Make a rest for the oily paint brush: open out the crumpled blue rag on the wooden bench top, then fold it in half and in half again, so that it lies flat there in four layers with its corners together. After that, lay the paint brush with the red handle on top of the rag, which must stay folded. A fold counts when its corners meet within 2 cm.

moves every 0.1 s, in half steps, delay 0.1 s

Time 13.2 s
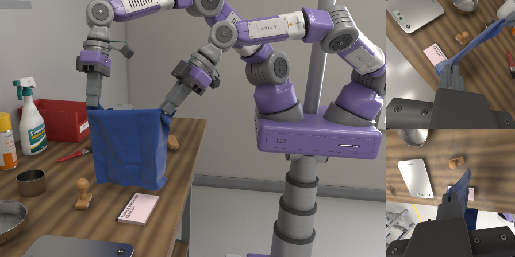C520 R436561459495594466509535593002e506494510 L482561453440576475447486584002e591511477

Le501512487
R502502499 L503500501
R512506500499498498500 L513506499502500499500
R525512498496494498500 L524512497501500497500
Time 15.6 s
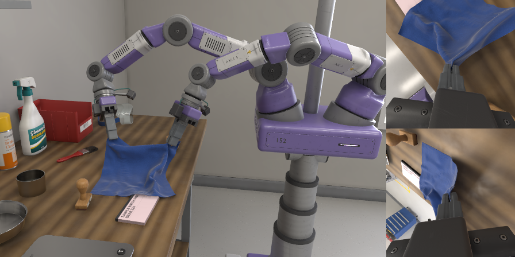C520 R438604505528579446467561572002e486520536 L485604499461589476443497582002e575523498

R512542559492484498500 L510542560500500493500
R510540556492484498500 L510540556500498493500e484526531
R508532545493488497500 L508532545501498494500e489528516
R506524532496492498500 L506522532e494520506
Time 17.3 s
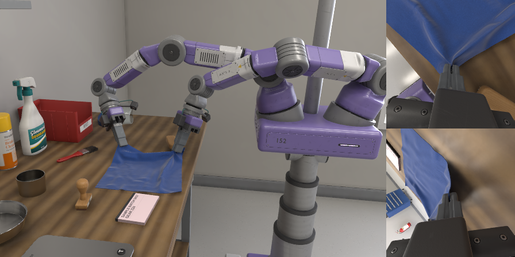C520 R442616521538574444458568561002e483535544 L488617515466591477442500582002e572534502

R499522513498494497500 L505534511e495532496
R500520512499494498500 L503528505e495530496
R500520512497496499500 L502524503500500500527e498526497
R501512509 L501514502e501514497
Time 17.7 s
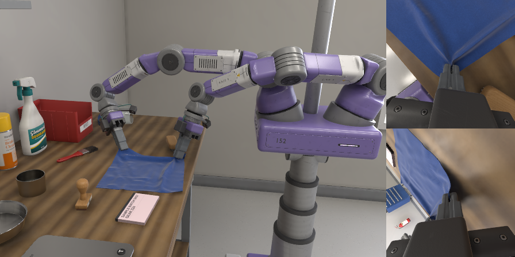C520 R442620523541572445457569558002e483542545 L489623516467591477442500582002e571539501

hold
hold
hold
hold
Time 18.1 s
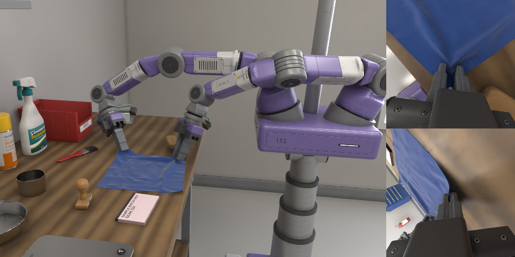C520 R442621524542572444457569557002e483544545 L489623517466591477442500582029e571540501

R500502500500500500510
R500500500500500500508 L504504502
R500500500500500500517 L509504506
L513504509
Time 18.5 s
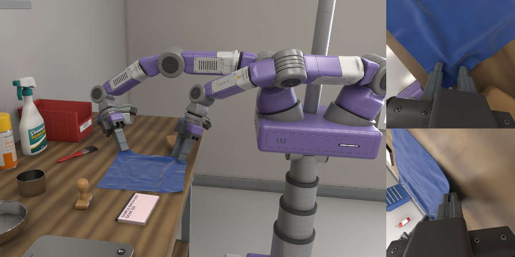C520 R442621524541572444457569558012e483544545 L490623517466591476442500582029e571540501

R500500500500500500508 L514504510
hold
L504502502
R494490506 L501492502502506499500
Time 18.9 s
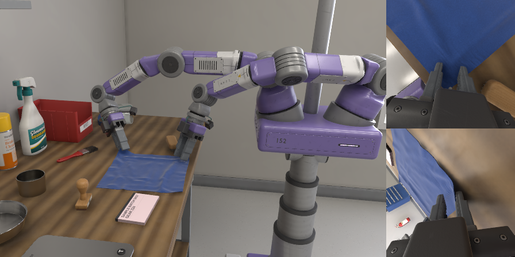C520 R442621524541572444457569558020e483544545 L491623518466591476442500582029e571538500

R488478515 L501480502500514500500
R485466517503502501500 L501466497498520501500
R481460512508506502505 L499460491498526501500
R484460494518516505500 L500464481500526500500
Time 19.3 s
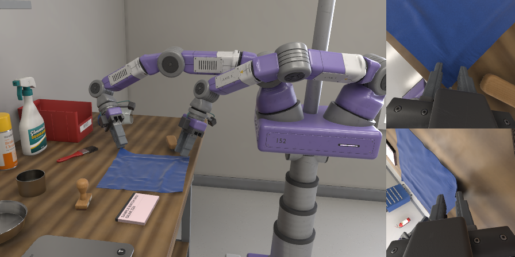C520 R439614527540574446457568560020e483542546 L491617518463591481455500589029e573534496

R490464473526524507500 L500472474500524500500
R495462463533528510500 L501478471501524502500
R498466452539536513500 L500478460501528502500e523500450
R501470435547546515500 L499474443499536503500
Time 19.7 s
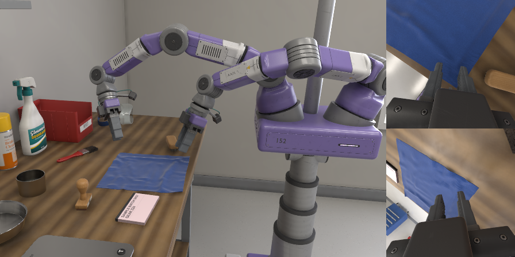C520 R437607520524587458469548582025e487518536 L491612511459591489473500596029e578531487

R511478421555550515504 L499474432499542503500
R517490415556550517500 L501476431499542503500
R516498425549544516500 L498482442498534501500
R511500443536534512500 L497486459500526500500
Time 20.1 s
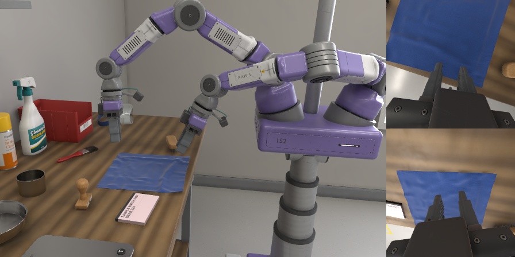C520 R440604503503599490499510600029e498502516 L491606497456590501501500600029e585532475

R506500465521522508500 L498492475500516500500
hold
R501500497
hold
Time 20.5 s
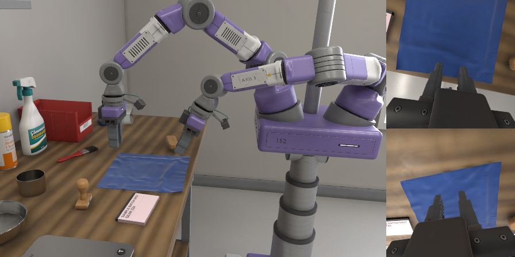C520 R440604498500600500509500600029e500501509 L491605494456590504508500600029e586534472

hold
R501500497
R501502497 L502502499
R499514498 L500514500
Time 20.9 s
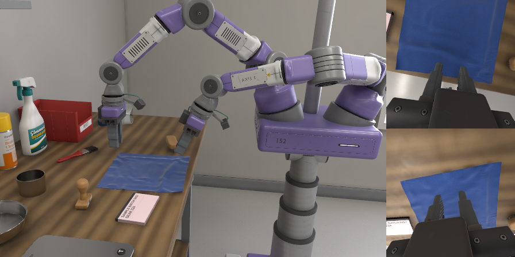C520 R440604498500600499509501600029e500501509 L491606494456590504509500600029e586534472

R496530500 L499530498
R494550499 L497548499e496532500
R493564497502498499500 L497556499
R493564497 L500554500500498500500
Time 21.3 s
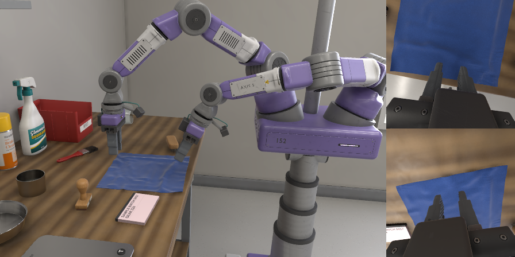C520 R439614498500600500508500600029e497508507 L490615494456590504508500600029e585540473

R494556499 L499542498
R496540498 L500530500
R499526498 L500522500
R500518500 L500518500
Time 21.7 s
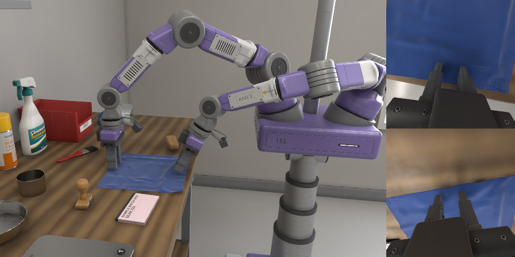C520 R438623498500600500508500600029e494515506 L490622494456590503508500600029e584543474

R500516500 L500516500
R500510500 L500510500
hold
hold
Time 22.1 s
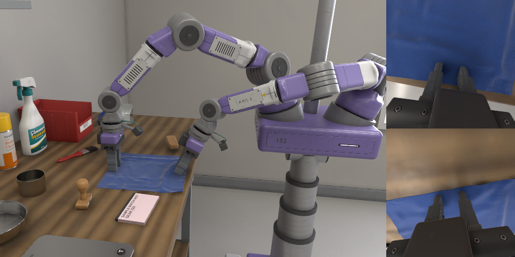C520 R438625498500600500508500600029e493516506 L490623494456590503508500600029e584544474

R500506500500500500492 L502508499501500497492
R502508499500500500490 L503508501501500497490
R504508500500500500490 L503508501500500500490
L504508500
R504508500501500497500 L506508498499500498490
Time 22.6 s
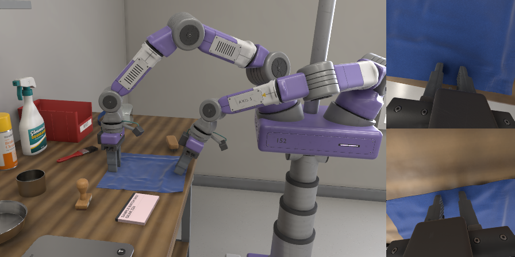C520 R439625498499600500508500600029e493515506 L490623494456590503508500600020e584544474

R504508500501500497490 L504510500501500497490
R504508500501500497490 L503508501501500497495
R504508500499500498495 L503508501501500497495
hold
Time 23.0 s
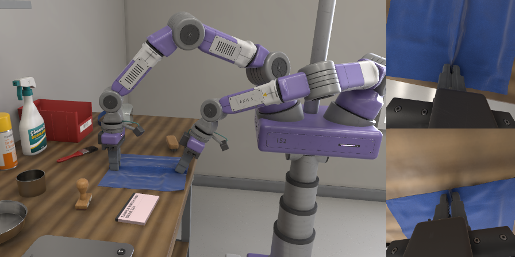C520 R439625497500600500508500600004e493515506 L491623493456590503508500600002e584543474

hold
R503508501502500499500
R502500499 L501502502
R503488498 L500490500500502500500
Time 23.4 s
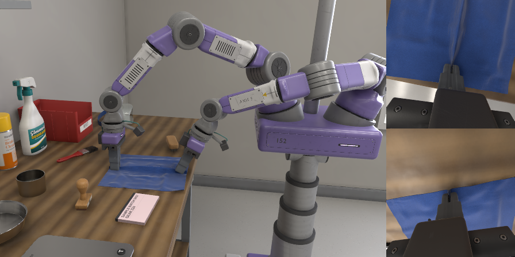C520 R439625498499600500508500600003e494515506 L491623493456590503508500600002e584543474

R501466497499502498500 L500470500
R501442497 L501448497e512474490
R502428496500502500500 L503434493500502500500e513474487
R503426493502504499500 L503430491500504500500e516466488
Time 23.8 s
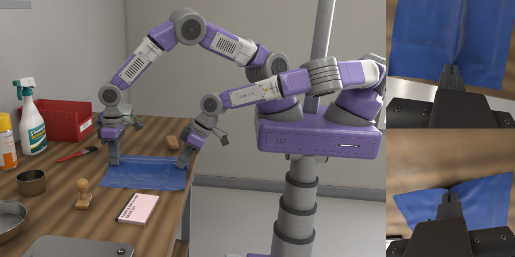C520 R439616497500600499509501600003e497508507 L491616493456590504509500600002e586539472

R503428493 L504430488501504502500e517464486
R505428492500502500500 L503428486
R508434490500504500500 L506434484500502500500
R510444482 L509444477500504500500
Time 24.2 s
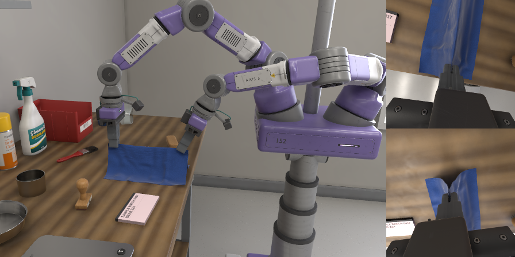C520 R440600495500600500511500599003e502499508 L492600490455589505511500599002e590531469

R512458474500502500500 L512458466
R513472465500502500500 L511470455501502502500
R514484463 L512484456
R512488466500502500500 L511490462500502500500
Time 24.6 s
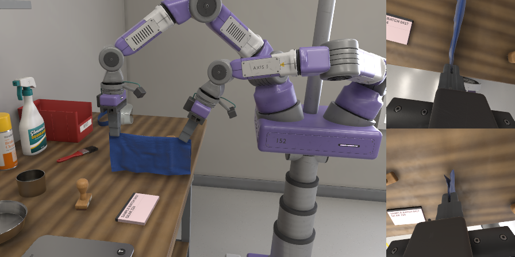C520 R443592489500600500513500599003e506496506 L495592482455589506513500599002e594528465

R508494479 L507494474
R502498492
hold
hold
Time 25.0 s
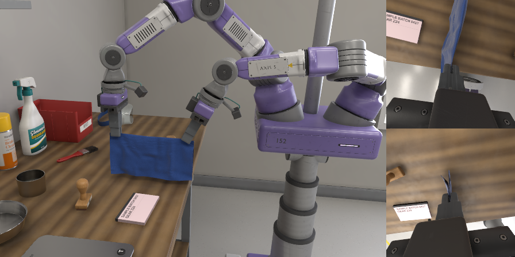C520 R444591485500600500514500599003e507496505 L496591478455589506514500599002e596528464

hold
hold
hold
R500500500
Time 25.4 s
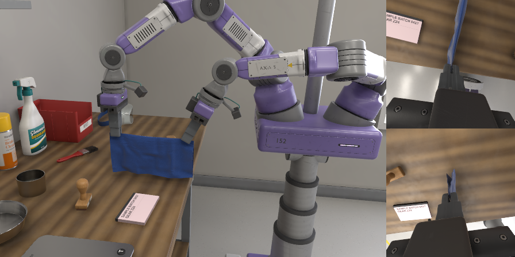C520 R444591485500600500514500599003e506496505 L496591478455589506514500599002e596528464

hold
hold
hold
hold
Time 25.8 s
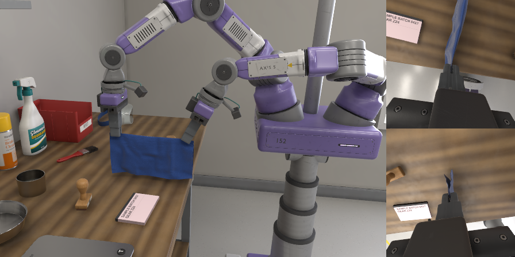C520 R444591485500600500514500599003e506496505 L496591478455589506514500599002e596528464

hold
hold
hold
hold
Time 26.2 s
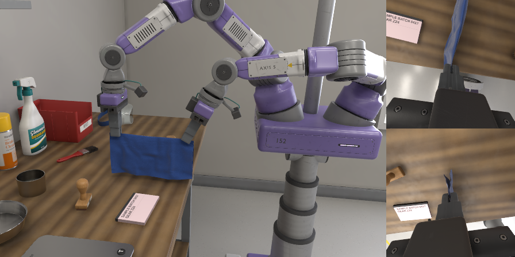C520 R444591485500600500514500599003e506496505 L496591478455589506514500599002e596528464

hold
hold
hold
hold
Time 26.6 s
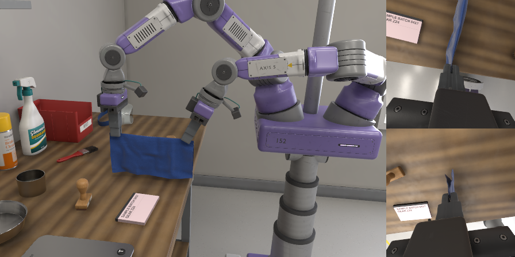C520 R444591485500600500514500599003e506496505 L496591478455589506514500599002e596528464

hold
hold
hold
hold
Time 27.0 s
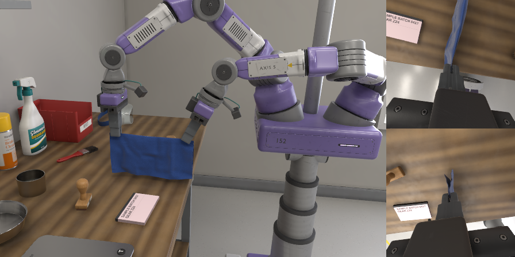C520 R444591485500600500514500599003e506496505 L496591478455589506514500599002e596528464

hold
hold
hold
hold
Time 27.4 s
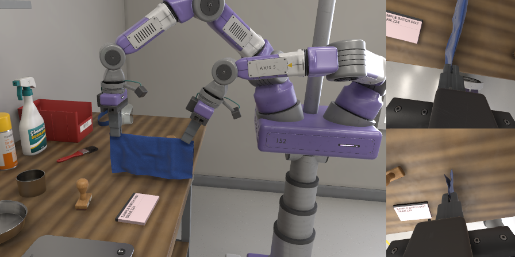C520 R444591485500600500514500599003e506496505 L496591478455589506514500599002e596528464

hold
hold
hold
hold
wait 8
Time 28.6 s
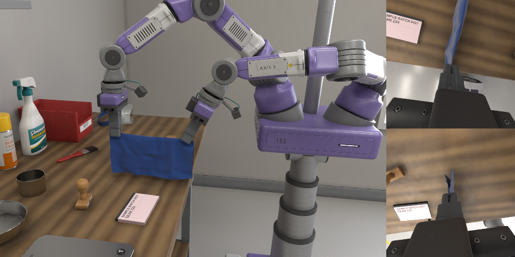C520 R444591485500600500514500599003e506496505 L496591478455589506514500599002e596528464

hold
hold
hold
hold
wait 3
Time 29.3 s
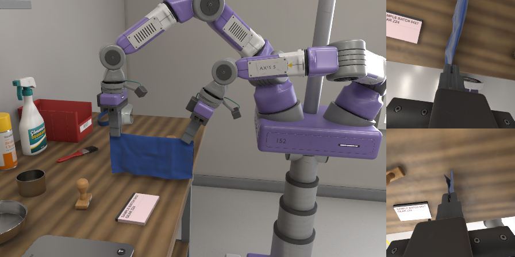C520 R444591485500600500514500599003e506496505 L496591478455589506514500599002e596528464

hold
hold
hold
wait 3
R503508508496500500500 L501508509496500500500e500502500
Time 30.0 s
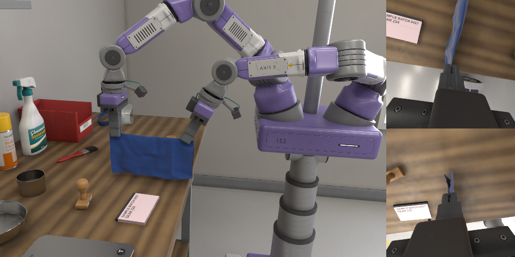C520 R444591485500600500514500599003e506496505 L496591478455589506514500599002e596528464

R506518520488500500500 L504516521491500501500
R507526533482500502500 L507526533489500502500
R507534541476500503500 L509534540487500501500
R509542544472500504500 L511542543484500501500
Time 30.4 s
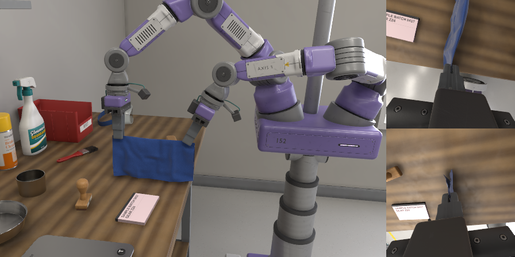C520 R446596491498599487514513598003e505493512 L497596484454589499514508599002e594527466

R510546546471500502500 L510546546481500500500
R510548546471500502500 L510548546481500500500e475496528
R512546545472500504500 L510546546482500502500
R511544543472500504500 L511544543482500502500
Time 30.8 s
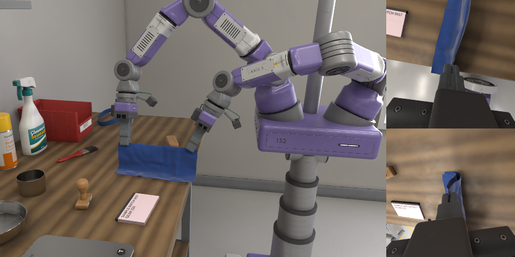C520 R448606501496594466513534593003e501495525 L500606494453587487514521597002e589525472

R510540541472500504500 L511540543482500502500
R508538542474500505500 L510538541484500501500
R507536541476500503500 L509538540486500500500
R509536540476498503500 L506536539487500501500
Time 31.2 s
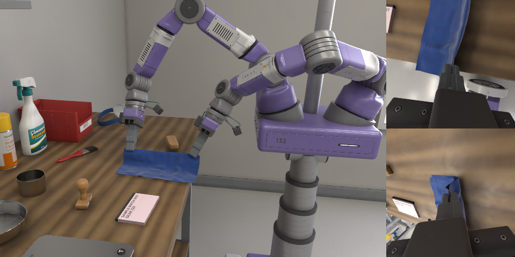C520 R450615510493586449512551585003e495502538 L502615503452585477513533593002e583526480

R508534538476498503500 L507534536485498503500
R506528532481500503500 L507528533487500501500
R503522524487500501500 L505522526491500501500
R503512512493500500500 L503512512
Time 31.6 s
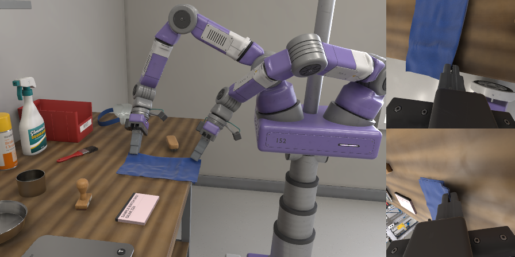C520 R452621516491578438511563577003e493508546 L503620510451582469513541590002e578529487

R501504502
hold
L500500500499500498500
hold
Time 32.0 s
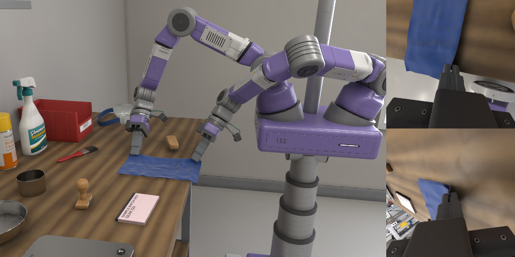C520 R452622517491577436511564576003e492511548 L503622510451581468512542590002e577530489

hold
hold
R503500501 L502498499
R506500501500500500515 L504500500500500500515
R504500500 L504500500
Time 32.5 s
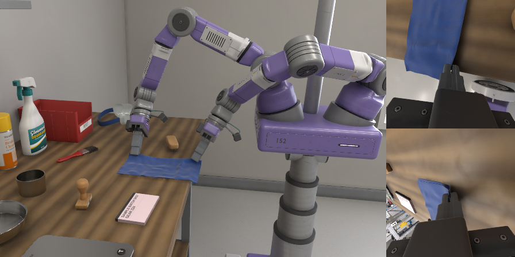C520 R452622517491577437511564576003e492510548 L504621510452582468513542590002e577529489

L502500499
hold
hold
hold
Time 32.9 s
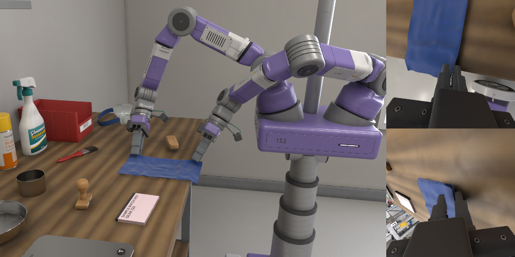C520 R452622517491577436511564576018e492510548 L504621510452582468513542590017e577529488

R501498502 L503498501503500501500
R502486511 L516494499513500499500e519496467
R502474518501498502505 L532486494525500498500
R504464514512496500500 L540480481533500496500
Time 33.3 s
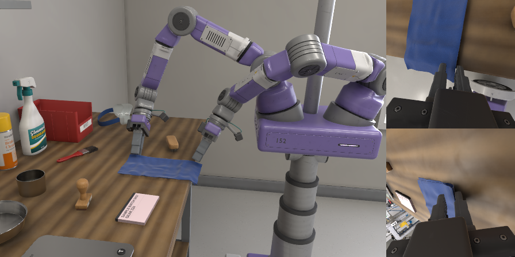C520 R453620519491577437511564576018e493508548 L506620510452584474513536592017e581528482

R505458504525492498509 L542476469536498496500
R504458488542484499500 L539470449536496496500
R503460475557478499500 L535466432534494495500
R502460466562478501503 L532464427533494496500
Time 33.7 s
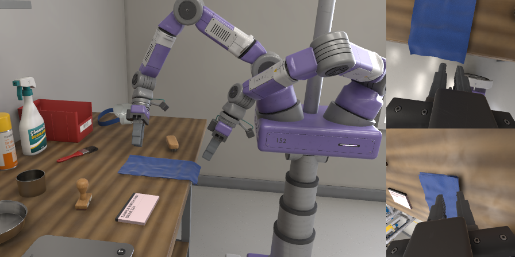C520 R454611518497589455504545589027e499496536 L515615502455589495511511599017e596524465

R501462464562478503500 L530468431531496497500e579510438
R500464467559478503503 L527470438527496497500e573518446
R507474470545476500500 L526476452516492495500e554508465
R518492469529472498506 L527482468507490493505e532492484
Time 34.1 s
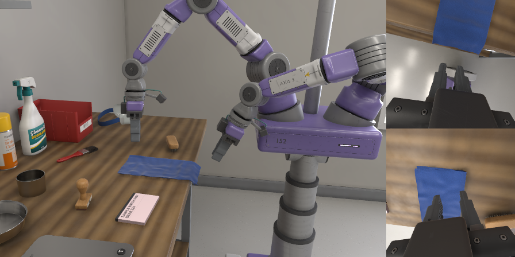C520 R454604512500600492490507599033e505491521 L520608488458590511508491599017e608526455

R538502459525458494500 L538480471502486492500e532478491
R555504441530444491507 L551474458500480488509
R565504427534434490500 L566466443503474486500
R567502424537430491507 L575462435504470483505
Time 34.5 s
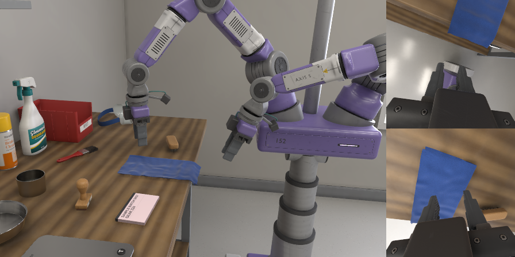C520 R463603500503598518454485587046e511491506 L530602479463593509494488599026e620519451

R570504427537428488500 L580460432503468482500
R568508432538430490506 L583458433503468482505e567462497
R567514445536450501500 L584458432503468482500e564468499
R564520459530478517505 L584458427503468482505e562468503
